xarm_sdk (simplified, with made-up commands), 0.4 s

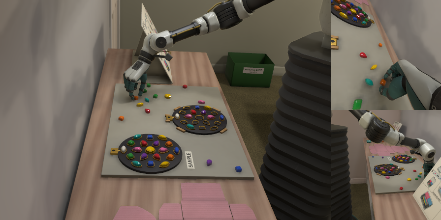R 371 -624 832, 0 0 -100, 100 0 0, 15, tips 15 26 124, 16 68 126, 6 43 74, -10 40 66, -21 39 59. Base. Camera 1304 328 1510, -67 -57 -49, -67 74 6
arm.set_servo_cartesian([370.5, -624.5, 831.8, -179.8, 0.0, 90.1])
arm.set_gripper_position(129)
arm.move_thumb(15.0, 25.9, 124.5)
arm.move_index(15.5, 67.9, 125.6)
arm.move_middle(6.5, 43.1, 74.1)
arm.move_ring(-10.2, 39.9, 66.2)
arm.move_little(-21.4, 39.2, 59.2)
base.move(0.0, 0.0, 0.0)

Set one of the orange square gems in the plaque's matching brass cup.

arm.set_servo_cartesian([370.8, -625.0, 826.5, -179.9, 0.1, 90.1])
arm.set_gripper_position(46)
arm.move_thumb(15.0, 33.4, 124.5)
arm.move_index(15.5, 60.6, 125.8)
arm.move_middle(6.5, 43.1, 74.2)
arm.move_ring(-10.2, 40.1, 65.8)
arm.move_little(-21.1, 39.1, 59.2)
base.move(0.1, 0.1, 0.0)
